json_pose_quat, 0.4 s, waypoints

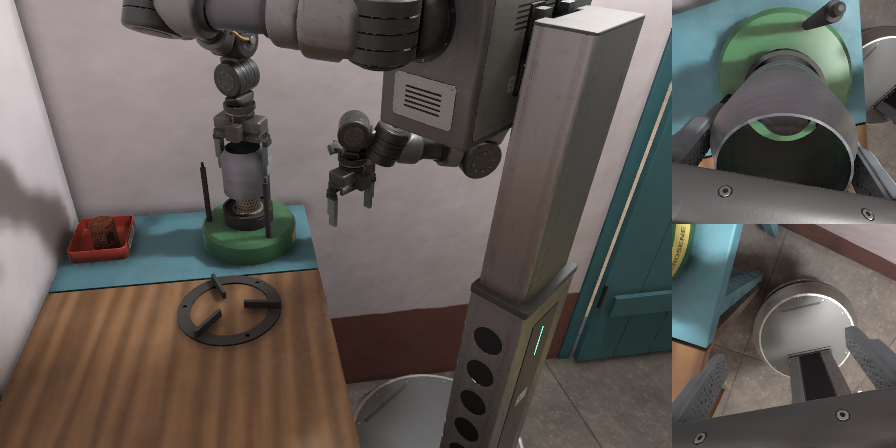R 311 45 95, 0 0 -100, 0 -100 0, 110. L 497 212 206, 0 0 -100, -89 -46 0, 102. Base. Camera -421 845 756, 59 -60 -54, -71 -71 2
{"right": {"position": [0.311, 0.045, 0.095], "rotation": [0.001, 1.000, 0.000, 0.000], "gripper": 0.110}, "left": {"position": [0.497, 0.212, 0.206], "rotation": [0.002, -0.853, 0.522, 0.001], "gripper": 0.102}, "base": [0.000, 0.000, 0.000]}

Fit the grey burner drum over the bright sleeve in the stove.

{"right": {"position": [0.311, 0.044, 0.096], "rotation": [0.000, 1.000, 0.000, 0.000]}, "left": {"position": [0.497, 0.212, 0.173], "rotation": [0.002, -0.851, 0.525, -0.001], "gripper": 0.092}}
